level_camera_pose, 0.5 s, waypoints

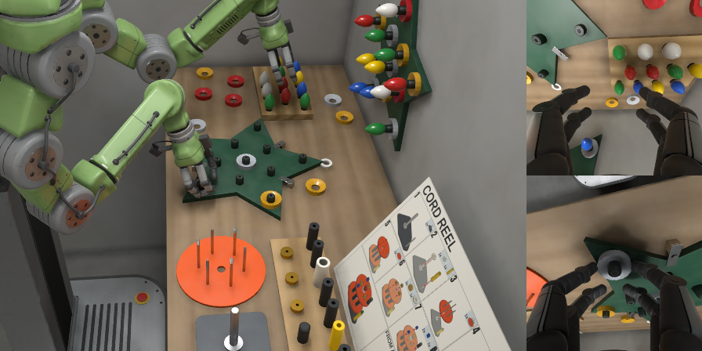R -78 1002 1063, 34 94 -1, 4 0 100, 45, tips 18 -30 147, 18 31 147, -18 20 145, -18 -20 145. L 110 881 1382, 34 94 2, -6 0 100, 70, tips 18 43 147, 18 -43 147, -18 -43 147, -18 43 147. Base. Camera 1879, 4 67 74, 100 -6 0
R481751516534594499504500600045t500500500i500500500m500500500r500500500 L527720595534594502494500600070t500500500i500500500m500500500r500500500 B500500500

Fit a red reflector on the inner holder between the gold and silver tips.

R482748515534594499504500600061t500491499i500509499m500516501r500484501 L513726601533594490528500596070
